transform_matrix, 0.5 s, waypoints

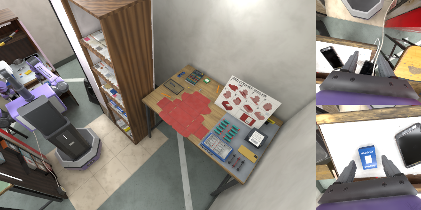R 553 -177 53, -1 0 -100, -13 99 0, 76. L 420 140 129, 0 0 -100, 0 100 0, 57. Base. Camera -1248 -143 1442, 41 -41 -82, -70 -71 0
right matrix: -0.992 -0.128 -0.007 0.553 -0.128 0.992 -0.003 -0.177 0.007 -0.002 -1.000 0.053; gripper: 0.076
left matrix: -1.000 0.000 0.001 0.420 0.000 1.000 -0.003 0.140 -0.001 -0.003 -1.000 0.129; gripper: 0.057
base: 0.000 0.000 0.000

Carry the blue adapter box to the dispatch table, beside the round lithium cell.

right matrix: -0.992 -0.129 -0.007 0.552 -0.129 0.992 -0.005 -0.176 0.008 -0.004 -1.000 0.020; gripper: 0.069
left matrix: -1.000 0.000 0.001 0.420 0.000 1.000 -0.003 0.140 -0.001 -0.003 -1.000 0.128
